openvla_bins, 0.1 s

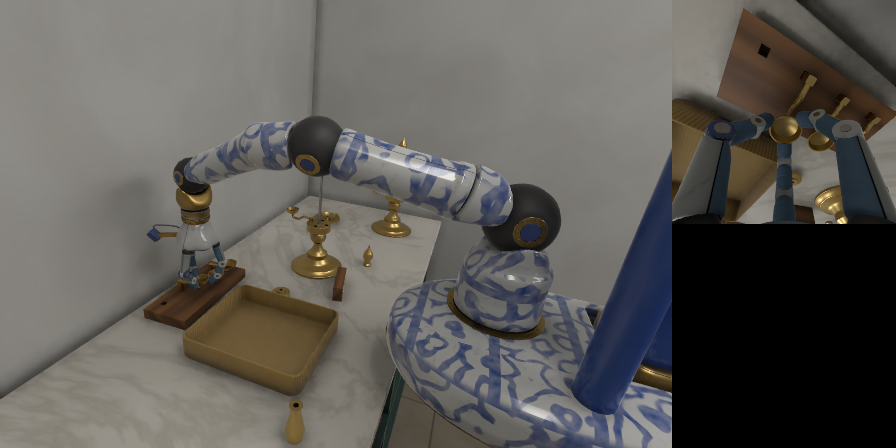R -319 128 880, -7 92 39, 32 -35 88, 29, tips 0 -22 146, 21 12 146, -19 12 146. Base. Camera 555, 7 -92 -39

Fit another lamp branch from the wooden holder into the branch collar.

128 126 127 128 128 128 25 128 128 128 128 128 128 128 128 128 128 128 128
